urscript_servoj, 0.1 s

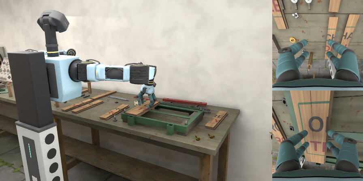R joints 87 81 -94 107 -83 79 -66, 427 -356 907, 0 18 -98, 0 -98 -18, 50, tips 18 -33 131, 19 33 131, -19 33 131, -19 -33 131. L joints 110 69 -104 113 -82 92 -47, 432 295 994, 0 0 -100, 0 -100 0, 51, tips 19 33 131, 19 -34 131, -19 -34 131, -19 34 131. Torso joints 678. Base. Camera -733 -1077 1357, 80 54 -25, 55 -83 -4
servoj([1.5148, 1.4127, -1.6361, 1.8651, -1.4518, 1.3775, -1.1435]) # right
rq_move(141) # right
set_thumb([0.018, -0.033, 0.131]) # right
set_index([0.019, 0.033, 0.131]) # right
set_middle([-0.019, 0.033, 0.131]) # right
set_ring([-0.019, -0.033, 0.131]) # right
servoj([1.9188, 1.2069, -1.8129, 1.9719, -1.4252, 1.6000, -0.8186]) # left
rq_move(139) # left
set_thumb([0.019, 0.033, 0.131]) # left
set_index([0.019, -0.034, 0.131]) # left
set_middle([-0.019, -0.034, 0.131]) # left
set_ring([-0.019, 0.034, 0.131]) # left
set_torso([0.678])
set_base([0.000, 0.000, 0.0000])

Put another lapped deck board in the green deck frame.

servoj([1.5568, 1.4032, -1.5934, 1.8813, -1.4295, 1.4570, -1.1114]) # right
rq_move(122) # right
set_thumb([0.018, -0.038, 0.131]) # right
set_index([0.019, 0.037, 0.131]) # right
set_middle([-0.019, 0.037, 0.131]) # right
set_ring([-0.019, -0.038, 0.131]) # right
rq_move(138) # left
set_thumb([0.019, 0.034, 0.131]) # left
set_base([0.000, 0.000, 0.0001])
